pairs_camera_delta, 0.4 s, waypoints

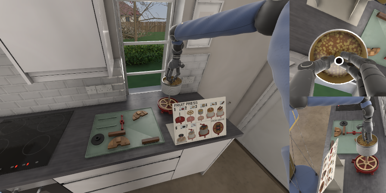R 231 -138 878, 0 81 58, -87 29 -40, 11, tips 0 -18 176, 15 17 178, -15 15 178. Base. Camera 1623, 0 -81 -58

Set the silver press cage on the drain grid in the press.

position x=+2 y=+79 z=+60 rotation rx=-1.8 ry=-0.8 rz=+1.0 grip=-11 thumb thumb_x=+0 thumb_y=+25 thumb_z=-12 index index_x=+0 index_y=-19 index_z=-8 middle middle_x=+0 middle_y=-19 middle_z=-9 | base forward=+0 left=+0 turn_left=+0.0
